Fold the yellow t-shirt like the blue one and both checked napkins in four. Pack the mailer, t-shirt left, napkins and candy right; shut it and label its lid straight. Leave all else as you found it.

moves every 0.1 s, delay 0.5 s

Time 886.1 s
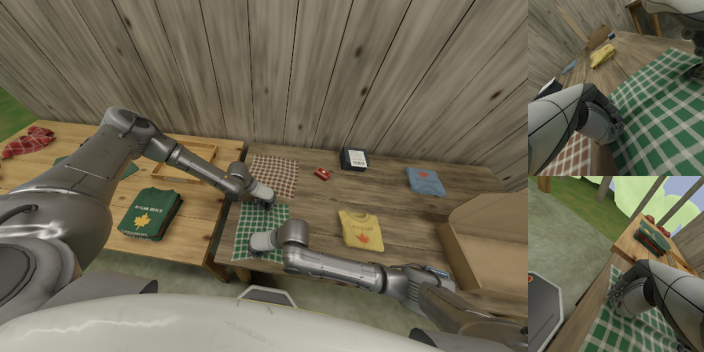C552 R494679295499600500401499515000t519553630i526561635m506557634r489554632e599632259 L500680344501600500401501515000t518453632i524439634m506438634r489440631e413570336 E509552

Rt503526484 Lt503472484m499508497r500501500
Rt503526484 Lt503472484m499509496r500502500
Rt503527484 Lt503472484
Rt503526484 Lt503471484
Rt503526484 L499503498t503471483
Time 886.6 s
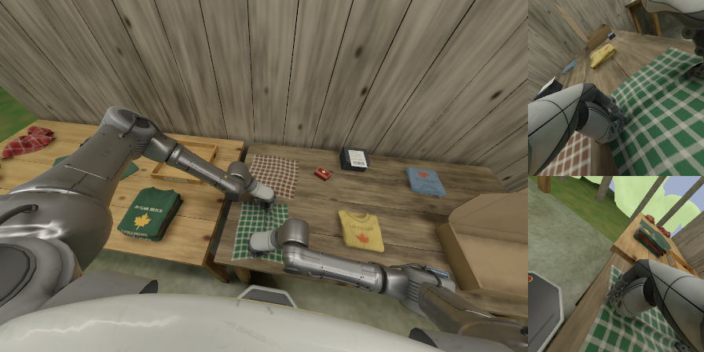C552 R494679295499600499401499515000t519553630i526561635m506557635r489554632e599631258 L500680344501600500401501515000t519449631i530442634m506440633r489442631e413570336 E509552

Rt503526484 Lt503471483
Rt503526484 Lt503471483i490517492m500509496
Rt503526484e505492512 Lt503471483
Rt503526484e510484524 Lt503471483
Rt503526484e511480530 Lt503471484
Rt503526484e509479530 Lt503471484
R501497500t503526484e506484521 L500499499t503471483i490518492
R501492499t503526484e503491511 L500494498t503471483m499510496r500501500
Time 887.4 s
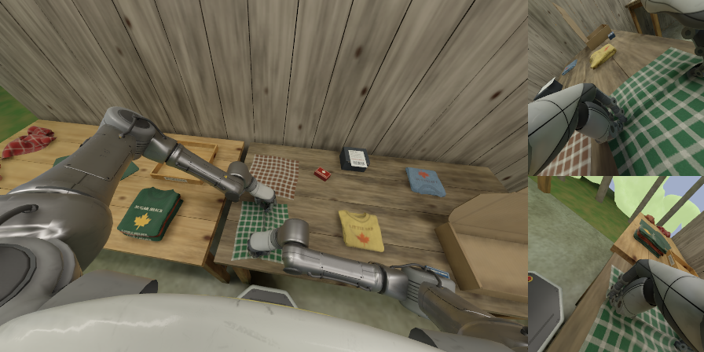C552 R494679295499600499401500515000t519553630i526561635m506557635r489554632e599632259 L500680344501600500401501515000t519449631i531443634m506440634r489444631e413570336 E509552

R500486498t503526484 L500488498t503471483
R500484498t503526484 L500483498t503471483
R500483498t503526484 L501481497t503471482i489519491m500510495r500501500
R500482497t503526484 L502481497t503470482
R501481497t503526484 L502481497t503471483
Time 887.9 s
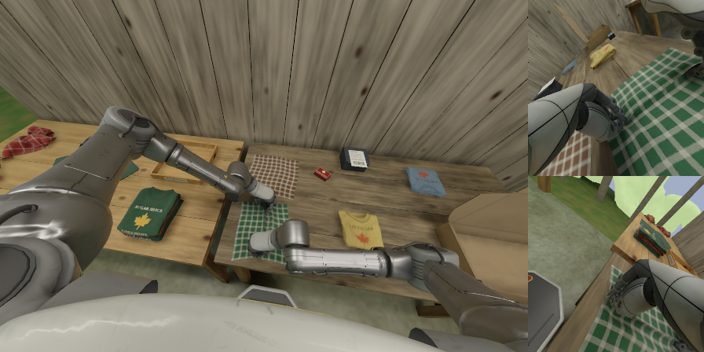C552 R494679295500600500401500515000t519553630i526561635m506557635r489554632e604623271 L500680344500600500401500515000t519448631i532442635m506440634r489444631e413570336 E509552

R501480497t503526484 L502480496t503471483
R501479496t503526484 L502479496t503471483i491521490
R501480495t503526484 L502479496t503471483
R501480495t503526484e503488512 L503480495t503471482
R502480495t503526484e504487514 L504481494t503471482i494525488
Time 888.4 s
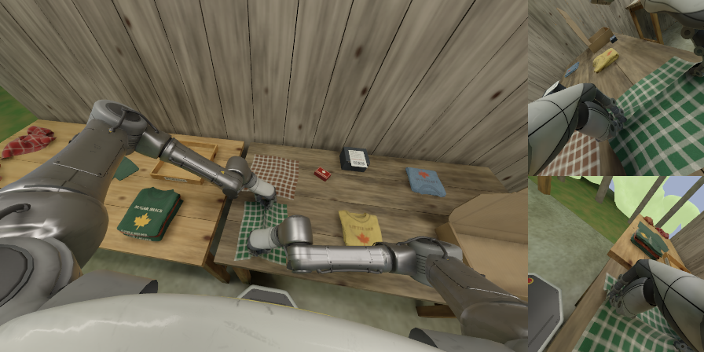C552 R495671294500600500401500515000t519553630i526561635m506557635r489555632e605620274 L500672344500600500401500515000t519448631i530442635m505441634r489446631e409565336 E509552

R502482493t503526484e504490509 L504481494t503471483
R503483492t503526484 L505482493t503471483
R505483489t503526484 L506483490t503471483
R506485486t503526484 L506485487t503471483
R507487486t503526484 L507487486t503471483
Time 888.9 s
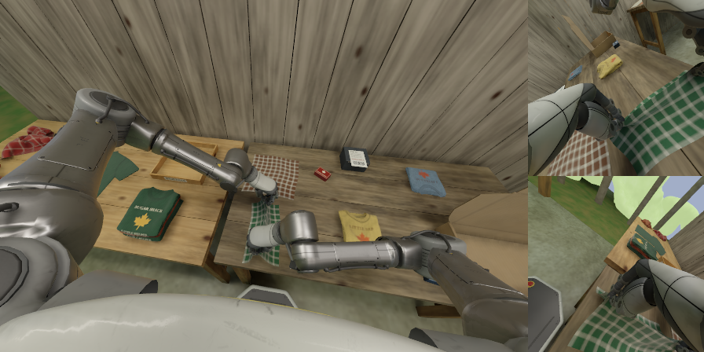C552 R495660293499600500401500515000t519553630i526561635m506557635r489555632e606616277 L501661342500600500401500515000t519447631i526438636m505442634r489446631e407559336 E509552

R505489486t503526484e508474522 L507489486t503471482
R504490487501500500500t503526484e506432559 L507491487500501501500t503471482
R505491488500500500500t503526484e495403576 L506492489t503471482
R508493489499500499500t503526484e483405565 L505493489t503471482
R507493488t503526484e475422548 L505493488t503471482
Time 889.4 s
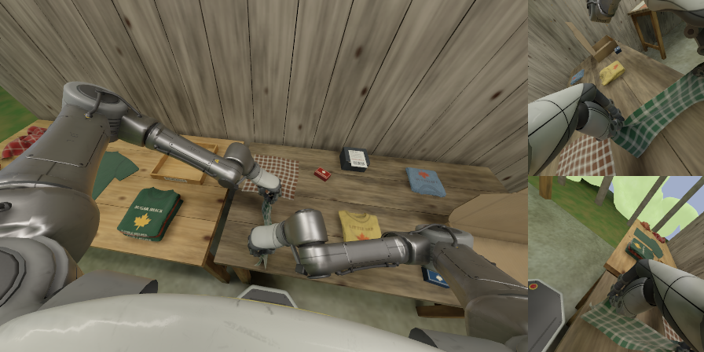C552 R497651288499600500401499515000t519553630i526561635m506557635r489555632e609613279 L504652338500600500401500515000t519447631i525438636m505442634r489446631e405555335 E509552

R506493486t503526484e470436536 L506493487t503471483
R505495489t503526484e478455523 L504495490t503471483
R503498495t503526484e490479509 Lt503471482
Rt503526484 Lt503471482
Rt503526484 Lt503471482
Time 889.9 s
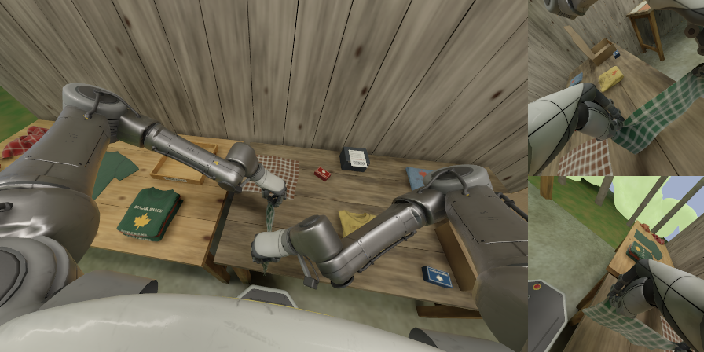C552 R500646282500600501401500515000t519553630i526561635m506557635r489555632e607580304 L507647331499600500401499516000t519447631i525438636m505442634r489446631e405556335 E509552

Rt503526484 Lt503471482
Rt503526484 Lt503471482
Rt503526484 Lt503471483
Rt503526484 Lt503471483
Rt503526484 Lt503471482
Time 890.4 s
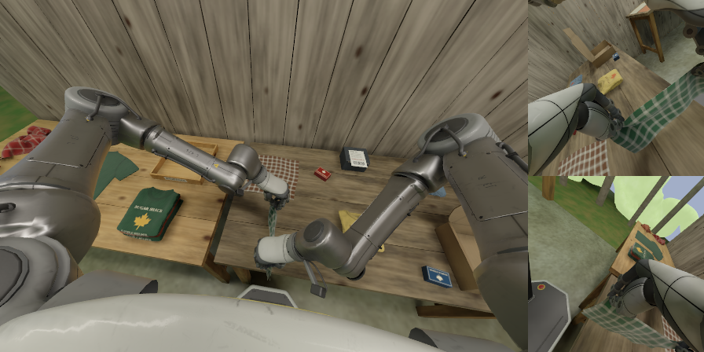C552 R503644278500600500401500515000t519553630i526561635m506557635r489555632e599562315 L509645328499600500401499516000t519447631i525438636m505442634r489446631e405558335 E509552

Rt503526484 Lt503471482
Rt503526484 Lt503471482
Rt503526484 Lt503471482
R500502499t503526484 L500501499500500499500t503471482
R499505499500500499500t503526484 L499505499t503471483
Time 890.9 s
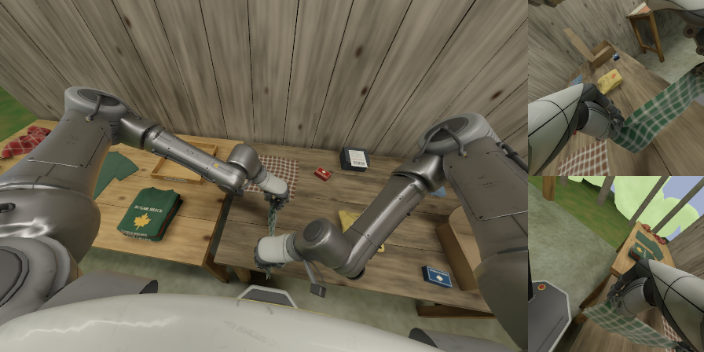C552 R502644278500600500401500515000t519553630i527561635m506557635r489555632e599562315 L509645328499600500401499516000t519447631i525438636m505442634r489446631e405558335 E509552

R497508499499500498500t503526484 L498508500500500498500t503471483
R496510499499501497500t503526484 L497509500500500497500t503471482
R495510499500501497500t503526484 L495509501500499497500t503471482
R493510499500500497500t503526484 L493510501500499497500t503471482
R492510500500500497500t503526484 L492510500500500497500t503471482
